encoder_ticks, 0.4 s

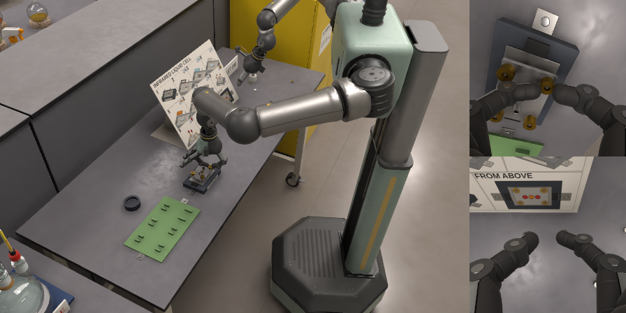R joints 100 75 -120 132 -65 -37 -108, 452 -374 142, 42 -16 -89, -36 -93 0, 17, tips 0 -18 145, 23 103 129, 0 16 146, -23 102 130. L joints 79 18 -100 81 -75 -8 146, 538 78 50, 0 0 -100, -99 12 0, 9, tips 0 14 129, 23 -103 129, 0 -14 130, -23 -102 129. Torso joints 794. Base. Camera 368 1210 1146, 5 -74 -67, -100 -7 0
3188,2898,684,3546,1313,1629,819,17,0,-18,145,23,103,129,0,16,146,-23,102,130,2946,2258,909,2971,1198,1956,3705,9,0,14,129,23,-103,129,0,-14,130,-23,-102,129,794,0,0,2048

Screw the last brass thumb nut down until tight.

3188,2899,684,3546,1313,1629,819,17,0,-19,145,23,103,129,0,16,146,-23,102,130,3002,2245,817,2986,1262,2015,3152,0,0,13,128,23,-94,136,0,-8,129,-23,-94,136,794,0,0,2048
